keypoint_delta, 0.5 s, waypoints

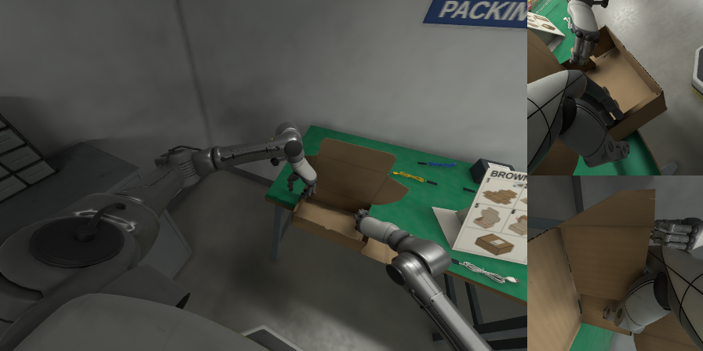R 373 617 389, 30 55 78, -92 -3 38, 0, tips 17 40 134, 25 53 136, 6 53 135, -11 52 132. L 127 561 474, -17 98 9, -87 -20 46, 32, tips 15 -26 134, 25 -75 136, 6 -75 135, -11 -76 131. Base. Head 27 45. Camera 1470, 0 71 71, 100 0 0

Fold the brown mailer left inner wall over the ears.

R500501500498503499498503499t499535483i493475487m500496498r500496498 L499520501494498502502500498t500500499i500499499m500500500r500501500 B500500500
